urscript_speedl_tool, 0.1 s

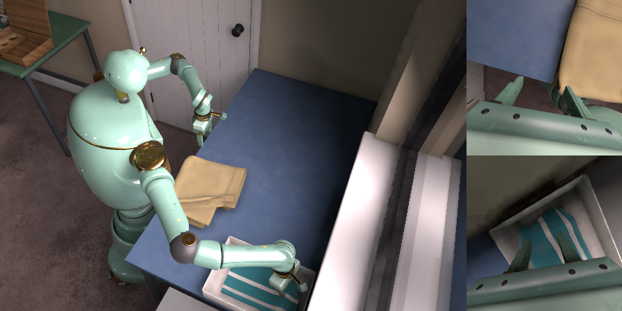R 184 1250 445, 18 98 -12, -65 3 -76, 51. L -125 1188 1083, 0 100 -1, -34 0 -94, 81. Base. Camera 1338, 0 77 63, 100 0 0

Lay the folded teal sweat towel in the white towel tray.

speedl(in_tool([0.026, -0.006, 0.018, 0.08, 0.05, -0.53]), a=5) # right
rq_move(136) # right
speedl(in_tool([0.000, 0.000, 0.000, 0.00, 0.00, 0.00]), a=5) # left
rq_move(68) # left
set_base([0.000, 0.000, 0.00])
